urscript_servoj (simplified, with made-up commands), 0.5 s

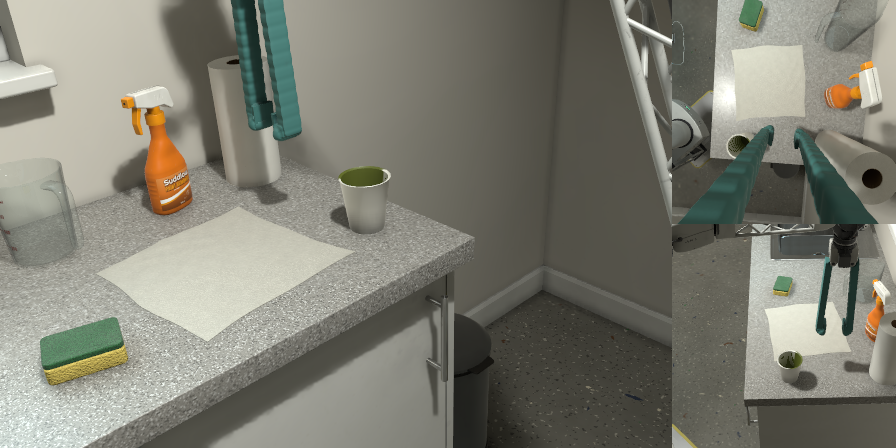R joints 32 16 77 -1 87 -74, 693 -403 1082, -2 -1 -100, 68 -74 -1, 53. Torso joints 188. Camera 462 619 1418, 12 -88 -46, -99 -10 -7
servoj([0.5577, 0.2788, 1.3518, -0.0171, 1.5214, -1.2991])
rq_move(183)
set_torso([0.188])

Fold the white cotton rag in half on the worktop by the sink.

servoj([0.4768, 0.3463, 1.3939, 0.0009, 1.3973, -1.4054])
rq_move(208)
